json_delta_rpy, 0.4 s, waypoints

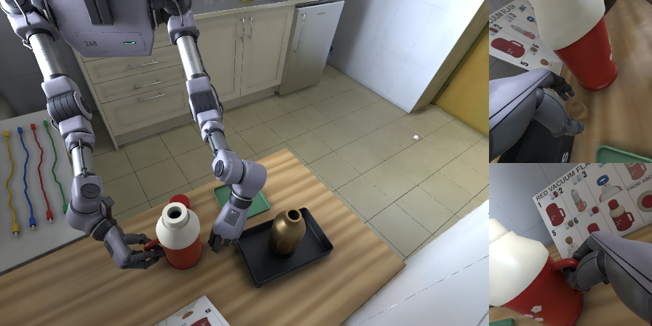R 713 115 88, 3 91 -42, 100 -3 0, 0, tips 15 40 121, 21 50 125, 5 48 124, -12 41 60, -27 38 54. L 677 292 50, -3 -2 -100, -77 64 0, 54, tips 15 -12 124, 24 -81 126, 5 -81 125, -11 -40 66, -27 -38 60. Base. Camera 1031 241 776, -65 18 -74, 19 98 7

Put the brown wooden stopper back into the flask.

{"right": {"position": {"x": -0.4, "y": 0.3, "z": -0.5}, "rotation": {"roll": 0.1, "pitch": 0.1, "yaw": -0.3}, "thumb": {"thumb_x": 0.5, "thumb_y": 1.6, "thumb_z": -0.7}, "index": {"index_x": 0.2, "index_y": 1.8, "index_z": -0.1}, "middle": {"middle_x": 0.0, "middle_y": -0.4, "middle_z": -0.3}, "ring": {"ring_x": -0.2, "ring_y": 0.0, "ring_z": -0.5}, "little": {"little_x": -0.4, "little_y": 0.7, "little_z": -0.8}}, "left": {"position": {"x": -1.1, "y": -0.1, "z": -17.2}, "grip": 0.43, "thumb": {"thumb_x": 0.0, "thumb_y": -6.0, "thumb_z": 0.0}, "index": {"index_x": -0.2, "index_y": 7.4, "index_z": 0.0}, "middle": {"middle_x": 0.0, "middle_y": 7.2, "middle_z": 0.8}, "ring": {"ring_x": -0.2, "ring_y": -0.1, "ring_z": 0.0}, "little": {"little_x": -0.3, "little_y": 0.0, "little_z": -0.6}}, "base": {"forward": -0.3, "left": 0.0, "turn_left": 0.0}}
